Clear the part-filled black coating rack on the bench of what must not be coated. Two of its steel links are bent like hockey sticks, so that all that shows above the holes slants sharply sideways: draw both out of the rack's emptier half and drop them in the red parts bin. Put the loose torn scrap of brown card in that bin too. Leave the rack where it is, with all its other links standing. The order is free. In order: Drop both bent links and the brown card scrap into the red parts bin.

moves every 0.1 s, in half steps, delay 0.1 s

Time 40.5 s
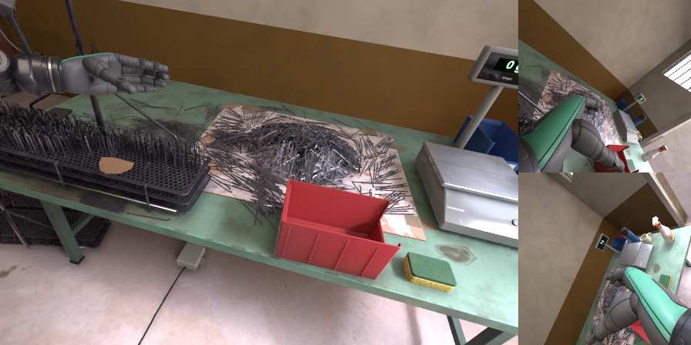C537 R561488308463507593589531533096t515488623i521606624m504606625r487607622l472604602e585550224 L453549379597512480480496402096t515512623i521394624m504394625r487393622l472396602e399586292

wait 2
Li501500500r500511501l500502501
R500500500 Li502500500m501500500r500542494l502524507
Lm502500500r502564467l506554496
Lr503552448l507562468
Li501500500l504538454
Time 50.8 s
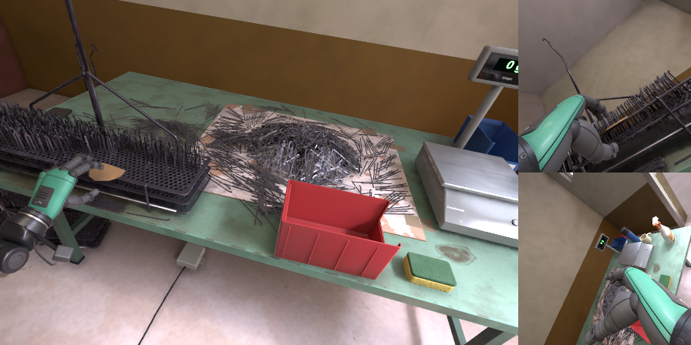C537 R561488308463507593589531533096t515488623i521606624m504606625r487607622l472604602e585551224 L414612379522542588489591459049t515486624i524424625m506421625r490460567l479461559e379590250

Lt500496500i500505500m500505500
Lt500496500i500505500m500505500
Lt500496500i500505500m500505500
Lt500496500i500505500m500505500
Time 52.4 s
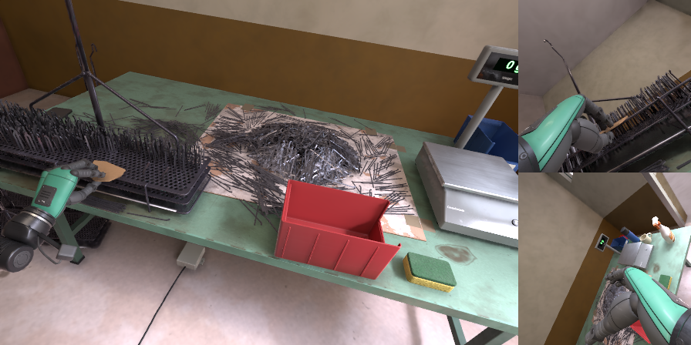C537 R561488308463507593589531533096t515488623i521606624m504606625r487607622l472604602e585551224 L415612380523540589490592461004t515465625i524447626m507445625r490460567l479461559e380590252

Lt500497499i499505498m499501499
Lt501492497i498508498m499502498r500500498l500499499
Lt502486495i498509497m499504497r500500497l500500497
Lt502486495i497509496m500505497
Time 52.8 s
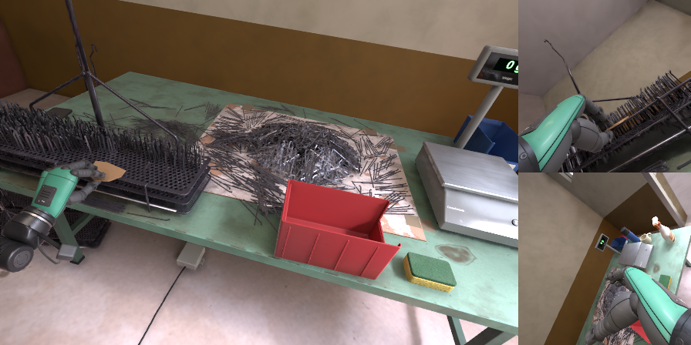C537 R561488308463507593589531533096t515488623i521606624m504606625r487607622l472604602e585551224 L415612380523540589490592461000t515463624i524448626m506447625r490460565l479461558e380590252

Li497510496m500505497r500500497l501500497
Lt501488496r500500497
L500498500m499505498r500500497l501499498
L500482500r500500497l500500498
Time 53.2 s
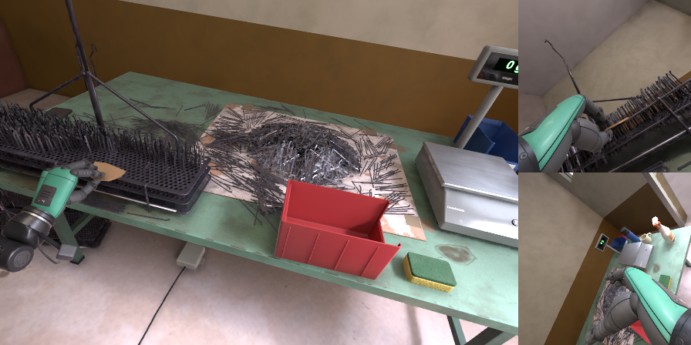C537 R561488308463507593589531533096t515488623i521606624m504606625r487607622l472604602e585551224 L415612380523540589490592461000t515462623i524448626m506447624r490460562l479461555e380590252

L500464498
L498446499500504500500r500500497l500500498
L498438500500508500500
L500436506500514500500
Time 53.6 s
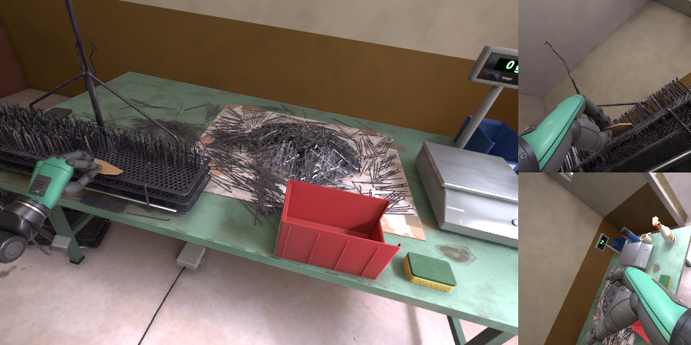C537 R561488308463507593589531533096t515488623i521606624m504606625r487607622l472604602e585551224 L415604380524540588489591461000t514462623i524450625m506447625r491460559l479460553e378589250

L501442510500518500500i498508497r499499498l500499499
L501454512500518500500
L501464510500514500500
L499480504r500498499l500499499
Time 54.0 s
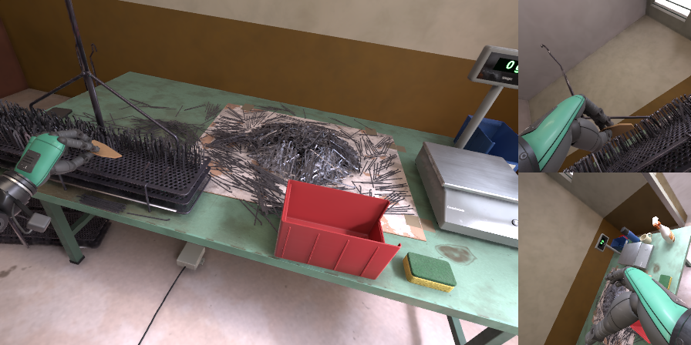C537 R561488308463507593589531533096t515488623i521606624m504606625r487607622l472604602e585551224 L415593382534541585484591462000t514462623i524450625m506447625r490459557l479459552e368583254

hold
hold
hold
L526488498492506500500
L556478492483510498500
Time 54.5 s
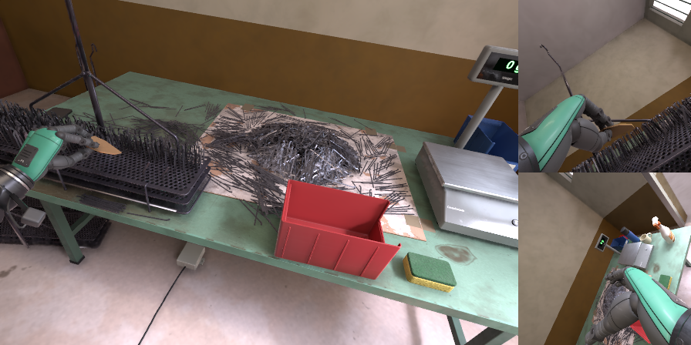C537 R561488308463507593589531533096t515488623i521606624m504606625r487607622l472604602e585551224 L415591382536541584484591462000t514462623i524450625m506447625r490458556l478459551e365581256

L581470488477514500500
L596470486473516499500
L604474486473516499500
L606484486475514500500
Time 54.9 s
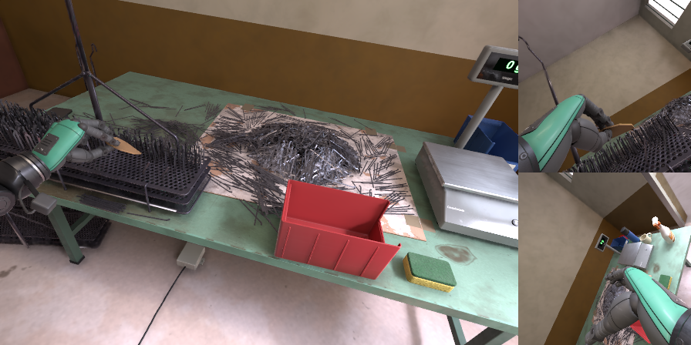C537 R561488308463507593589531533096t515488623i521606624m504606625r487607622l472604602e585550224 L431587380543553573481585451000t514462623i524450625m506447625r490458556l478459551e367583258

L607490483477514500500
L607494483479514499500
L608494485481512499500
L608494485481512499500
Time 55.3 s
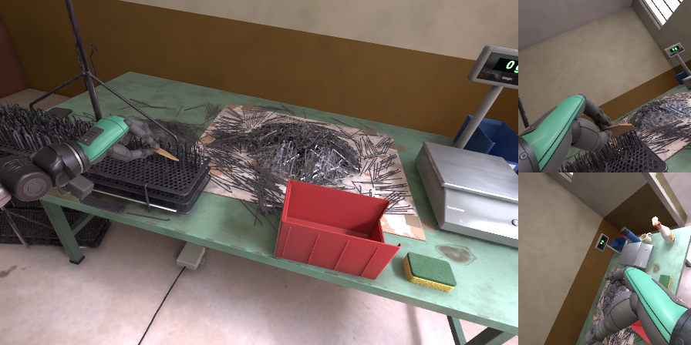C537 R561488308463507593589531533096t515488623i521606624m504606625r487607622l472604602e585550224 L453585376550564559476575439000t514462623i524450625m506447625r490458556l478459551e378589264

L608494485479512499500e582522529
L608496485480512501500
L607496483481512499500e569506538
L607496483481512499500e552496549
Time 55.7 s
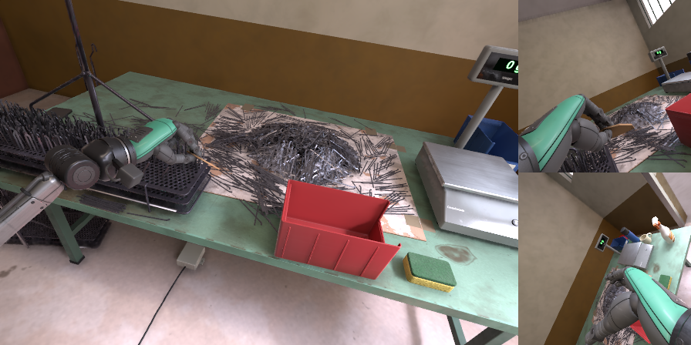C537 R561488308463507593589531533096t515488623i521606624m504606625r487607622l472604602e585550224 L479584372555572543470565430000t514462623i524450625m506447625r490458556l478459551e399594273

L608496485479512499500e540486562
L608494485479512499500e533478574
L608496485479512499500e528470579
L608498485479512499500e531464581
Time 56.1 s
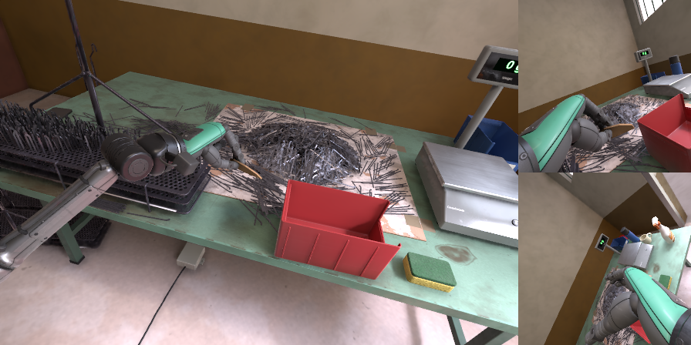C537 R561488308463507593589531533096t515488623i521606624m504606625r487607622l472604602e585551224 L503584368559577527464554424000t514462623i524450625m506447625r490458556l478459551e407590287

L606496486481512499500t502489497i497509497m500506497r500499499e535454580
L606496486481512499500e540448578
L608496485479512499500e551442572
L606500486479512499500e567448551
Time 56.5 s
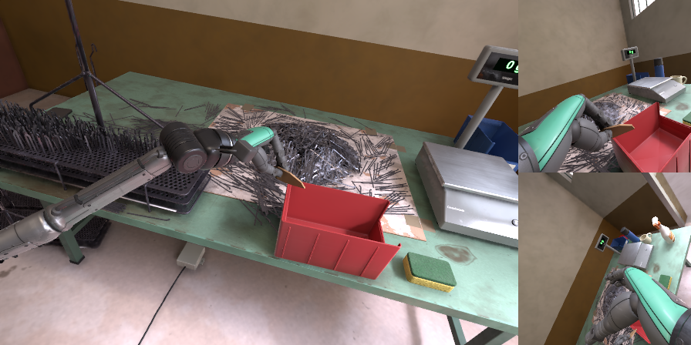C537 R561488308463507593589531533096t515488623i521606624m504606625r487607622l472604602e585550224 L523583365560579513458545421000t514463624i524451625m506447625r490457556l478459551e413582300

L604506488481512499500e579458527
L600518487483510498500e582464514
L581544488485508500500e562464515
L560566491489504499500e537464517
